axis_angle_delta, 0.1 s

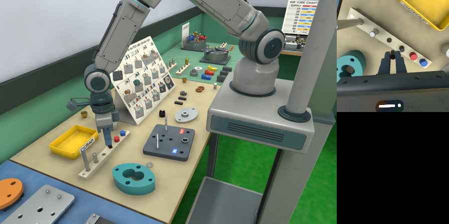R 463 359 69, 1 0 -100, 63 -78 1, 11. Base. Camera 33 831 550, 34 -78 -52, -92 -40 0

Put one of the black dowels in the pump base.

position: -3.5 -4.8 0.8; rotation: -0.54 0.84 0.05 0.2; gripper: 0.7
base: 0.0 0.0 0.0
